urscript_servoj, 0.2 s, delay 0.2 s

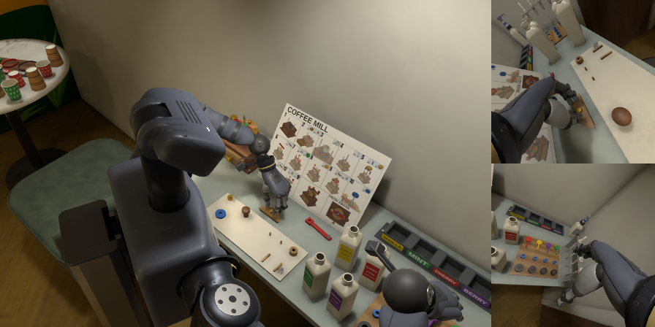R joints 72 84 -53 131 -105 80 -134, 441 -329 1140, 0 0 -100, 100 0 0, 96, tips 15 -12 123, 21 106 124, 4 106 125, -13 107 122, -28 104 102. L joints 57 68 -88 102 109 -42 -56, 419 261 845, -10 -4 -99, -32 95 0, 23, tips 15 -27 125, 24 -66 126, 6 -65 126, -10 -41 66, -21 -39 60. Torso joints 751. Base. Camera -23 -544 1939, 28 66 -70, 91 -41 -1
servoj([1.2645, 1.4656, -0.9295, 2.2827, -1.8394, 1.3971, -2.3311]) # right
rq_move(0) # right
set_thumb([0.015, -0.012, 0.123]) # right
set_index([0.021, 0.106, 0.124]) # right
set_middle([0.004, 0.106, 0.125]) # right
set_ring([-0.013, 0.107, 0.122]) # right
set_little([-0.028, 0.104, 0.102]) # right
servoj([0.9889, 1.1938, -1.5292, 1.7728, 1.9014, -0.7314, -0.9707]) # left
rq_move(193) # left
set_thumb([0.015, -0.027, 0.125]) # left
set_index([0.024, -0.066, 0.126]) # left
set_middle([0.006, -0.065, 0.126]) # left
set_ring([-0.010, -0.041, 0.066]) # left
set_little([-0.021, -0.039, 0.060]) # left
set_torso([0.751])
set_base([0.000, 0.000, 0.0000])

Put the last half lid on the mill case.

servoj([0.9588, 1.1718, -1.5306, 1.7397, 1.9049, -0.7089, -1.0007]) # left
set_middle([0.006, -0.066, 0.126]) # left
set_ring([-0.010, -0.040, 0.066]) # left
